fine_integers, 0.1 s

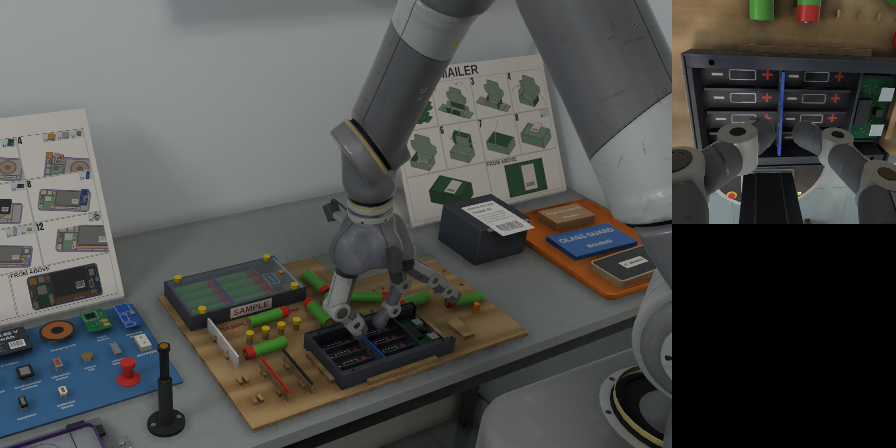R 507 47 70, 2 -12 -99, 3 -99 12, 12, tips 0 -19 176, 30 123 158, 0 17 178, -30 124 157. Camera -261 594 720, 75 -47 -47, -49 -87 7
50749,4670,7011,30224,539,200,1234,0,-1906,17590,3034,12332,15830,0,1658,17774,-3034,12436,15699

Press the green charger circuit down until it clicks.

50758,4675,7005,30224,543,199,1236,0,-1925,17587,3034,12478,15730,0,1692,17784,-3034,12454,15764
